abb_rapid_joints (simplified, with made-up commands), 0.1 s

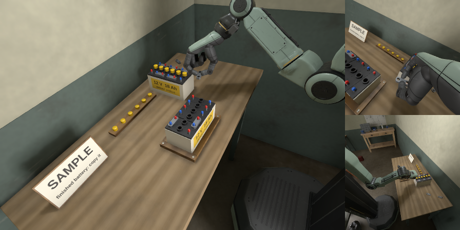R joints 16 5 117 29 -94 -13, 550 0 125, -7 28 -96, 98 20 -1, 3, tips 22 39 129, 25 68 131, 8 54 75, -13 52 67. Torso joints 678. Base. Camera 279 571 539, 42 -58 -70, -85 -52 -9
MoveAbsJ [16.2,5.4,116.9,28.8,-93.6,-13.0], v10, fine, tool0;
g_MoveTo 3.2;
Set_thumb [22.2,39.0,129.0];
Set_index [24.6,68.4,131.3];
Set_middle [8.2,54.2,75.4];
Set_ring [-13.4,52.1,67.0];
Set_torso [677.8];
Set_base [0.0,0.0,0.0];

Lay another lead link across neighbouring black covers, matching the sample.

MoveAbsJ [6.7,2.0,122.5,21.5,-90.0,-1.0], v400, fine, tool0;
g_MoveTo 0.0;
Set_thumb [23.3,46.0,125.8];
Set_index [25.7,61.7,127.9];
Set_middle [8.2,53.4,76.0];
Set_ring [-13.4,52.3,67.0];
